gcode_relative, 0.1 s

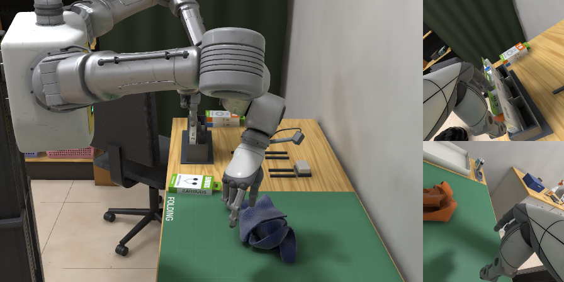R 446 -338 1014, -1 0 -100, -72 -70 1, 53, tips 11 4 134, 16 99 135, 7 47 80, -11 44 71. L 462 304 978, 5 5 -100, -14 -99 -6, 44, tips 12 -9 134, 17 -91 136, 7 -47 73, -11 -44 65. Base. Camera 143 -1241 1636, 22 88 -43, 97 -23 2

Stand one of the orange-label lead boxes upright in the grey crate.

T2 G91 G1 X0.2 Y-0.8 Z-3.2 A0.0 B0.0 C0.0 S29.5
